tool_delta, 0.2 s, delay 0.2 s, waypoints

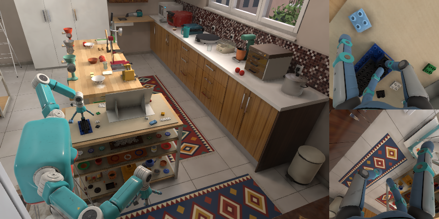R -70 1063 695, 1 100 1, -41 -1 91, 19, tips 0 -16 123, 92 0 112, 0 16 123, -96 0 109. L -660 1141 1525, -4 100 7, -41 -8 91, 9, tips 0 12 122, 87 0 116, 0 -10 121, -87 0 116. Base. Camera 1202, 2 56 83, 100 -4 0

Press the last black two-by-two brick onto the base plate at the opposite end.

R500500500500501501501t500500499i504500496m500501501r501500501 L500499507500501500497t500498499i500500500m500503499r500500500 B500500500
